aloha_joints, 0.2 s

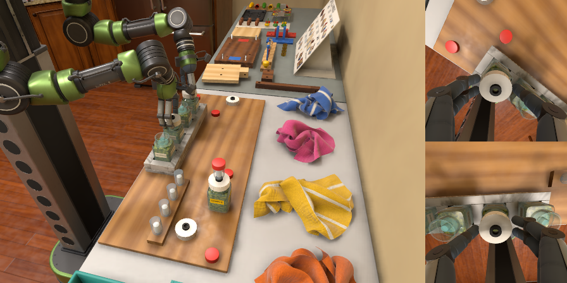R joints -30 -1 100 35 -81 118, 403 35 126, 0 -2 -100, 4 -100 2, 54, tips 0 -36 145, 12 34 146, -12 35 147. L joints 11 -13 113 37 -85 113, 405 216 127, -2 0 -100, 53 -85 -1, 54, tips 0 36 145, 12 -35 146, -12 -35 146. Torso joints 825. Base. Camera 740 -679 650, -21 75 -63, 97 25 -3
[0.188, -0.231, 1.964, 0.644, -1.476, 1.969, 0.43, 0.000, 0.036, 0.145, 0.012, -0.035, 0.146, -0.012, -0.035, 0.146, -0.526, -0.015, 1.752, 0.602, -1.410, 2.055, 0.43, 0.000, -0.036, 0.145, 0.012, 0.034, 0.146, -0.012, 0.035, 0.147, 0.825, 0.000, 0.000, 0.000]

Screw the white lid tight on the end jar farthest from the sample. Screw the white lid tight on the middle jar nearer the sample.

[0.086, -0.320, 2.037, 0.336, -1.107, 2.609, 0.44, 0.000, 0.036, 0.145, 0.012, -0.035, 0.146, -0.012, -0.035, 0.147, -0.508, 0.095, 1.628, 0.700, -1.786, 1.548, 0.43, 0.000, -0.036, 0.145, 0.012, 0.035, 0.146, -0.012, 0.035, 0.147, 0.825, 0.000, 0.000, 0.000]
